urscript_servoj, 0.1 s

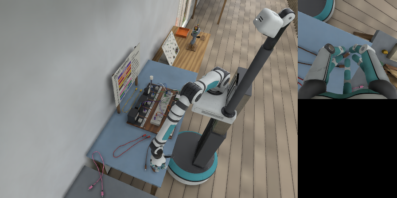R joints -66 69 80 18 35 -9, 253 549 881, -18 3 -98, 50 86 -6, 27, tips 0 -22 147, 20 -7 146, 13 18 147, -12 17 147, -21 -7 146. Torso joints 895. Base. Camera 182 1066 2196, 22 -62 -76, -93 -38 4
servoj([-1.1552, 1.1984, 1.3935, 0.3125, 0.6108, -0.1498])
rq_move(211)
set_thumb([0.000, -0.022, 0.147])
set_index([0.020, -0.007, 0.146])
set_middle([0.013, 0.018, 0.147])
set_ring([-0.012, 0.017, 0.147])
set_little([-0.021, -0.007, 0.146])
set_torso([0.895])
set_base([0.000, 0.000, 0.0000])

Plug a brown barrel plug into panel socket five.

servoj([-1.0965, 1.2058, 1.3978, 0.4506, 0.6130, -0.2234])
set_index([0.021, -0.006, 0.147])
set_ring([-0.013, 0.017, 0.147])
set_base([0.000, 0.000, 0.0003])
